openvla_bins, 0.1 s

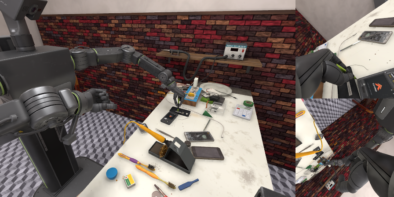R -103 19 472, 88 1 47, -46 -15 88, 16, tips 14 20 91, 14 59 92, 5 37 62, -8 34 56, -18 33 50. L 196 39 931, 0 94 33, -94 -11 32, 0, tips 17 -29 104, 14 -46 106, 5 -38 53, -8 -34 48, -17 -32 45. Camera 558, 0 -88 -48

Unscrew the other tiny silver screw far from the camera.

128 128 128 128 128 128 49 128 128 128 128 128 128 128 128 128 128 128 128 128 128 128 127 128 128 128 96 112 0 128 128 128 128 128 128 128 128 128 128 128 128 128 128 128
